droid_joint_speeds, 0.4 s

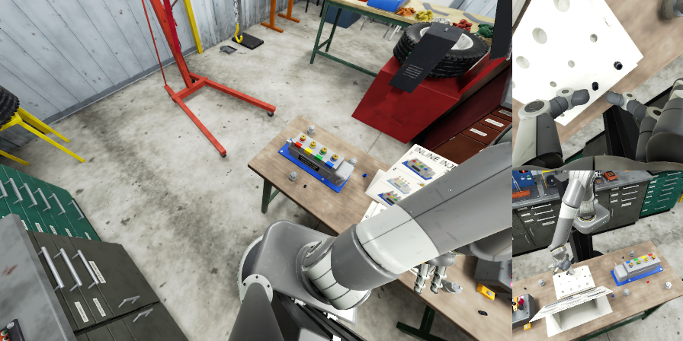R joints 30 33 -34 126 24 34 61, 260 -370 62, -4 -1 -100, -93 -37 4, 25, tips 0 -25 158, 30 125 157, 0 23 160, -30 125 157. Torso joints 819. Base. Camera 2 179 820, 46 17 -87, 35 -94 0

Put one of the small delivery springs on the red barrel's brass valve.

[0.02, 0.02, 0.01, -0.01, 0.02, -0.01, -0.01, 0.83, 0.000, 0.000, 0.000, 0.000, 0.000, 0.000, 0.000, 0.000, 0.000, 0.000, 0.000, 0.000, 0.000, 0.000, 0.000, 0.000]
